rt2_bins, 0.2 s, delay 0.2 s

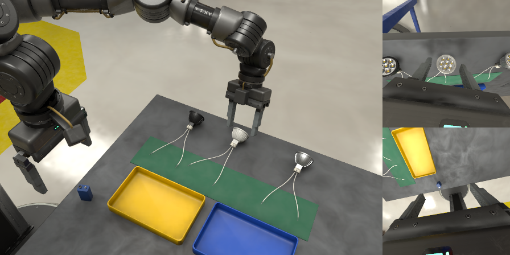R 455 35 242, 0 0 -100, 0 -100 0, 110. L 657 455 41, 9 -40 -91, 97 -19 17, 68. Camera 837 -205 751, -31 61 -73, 89 46 1

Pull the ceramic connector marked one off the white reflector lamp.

0 128 128 128 128 128 128 0 128 128 127 128 128 128 98
